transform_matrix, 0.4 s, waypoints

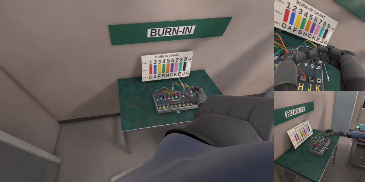R 401 -788 192, 79 -54 -27, -43 -82 37, 0, tips 0 -14 159, 15 3 159, -15 12 161. Base. Head -35 50. Camera 112 -52 955, 53 -36 -77, -57 -82 0
matrix: 0.426 -0.435 0.794 0.401 0.179 -0.819 -0.545 -0.788 0.887 0.374 -0.271 0.192; gripper: 0.000; thumb: 0.000 -0.014 0.159; index: 0.015 0.003 0.159; middle: -0.015 0.012 0.161
base: 0.000 0.000 0.000
head: -0.610 0.874

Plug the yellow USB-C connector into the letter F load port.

matrix: 0.225 -0.367 0.903 0.410 -0.081 -0.930 -0.358 -0.722 0.971 0.007 -0.239 0.152; thumb: 0.000 -0.006 0.154; index: 0.015 0.000 0.157; middle: -0.015 0.005 0.158
base: 0.000 0.001 0.000
head: -0.607 0.873
